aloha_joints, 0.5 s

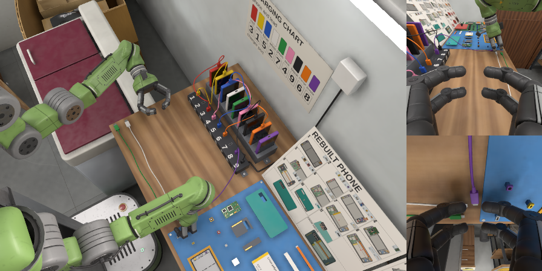R joints 2 -33 93 32 61 -151 148, 364 -213 17, -38 -1 -93, 4 -100 0, 20, tips 18 -18 131, 18 18 131, -18 18 131, -18 -18 131. L joints 25 -6 67 28 132 -148 52, 495 148 141, 2 -96 -28, -100 -2 0, 24, tips 18 20 131, 18 -20 131, -18 -20 130, -18 19 130. Torso joints 734. Base. Camera 366 -433 1172, 19 37 -91, 87 -49 -2
[0.436, -0.108, 1.177, 0.487, 2.299, -2.576, 0.901, 0.19, 0.018, 0.020, 0.131, 0.018, -0.020, 0.131, -0.018, -0.020, 0.130, -0.018, 0.019, 0.130, 0.034, -0.579, 1.629, 0.553, 1.065, -2.636, 2.586, 0.16, 0.018, -0.018, 0.131, 0.018, 0.018, 0.131, -0.018, 0.018, 0.131, -0.018, -0.018, 0.131, 0.734, 0.000, 0.000, 0.000]

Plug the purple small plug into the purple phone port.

[0.435, -0.106, 1.175, 0.486, 2.298, -2.575, 0.900, 0.19, 0.018, 0.021, 0.131, 0.018, -0.020, 0.131, -0.018, -0.019, 0.130, -0.018, 0.019, 0.130, 0.016, -0.564, 1.582, 0.568, 1.038, -2.594, 2.570, 0.16, 0.018, -0.019, 0.131, 0.018, 0.018, 0.131, -0.018, 0.018, 0.131, -0.018, -0.018, 0.131, 0.734, 0.000, 0.000, 0.000]
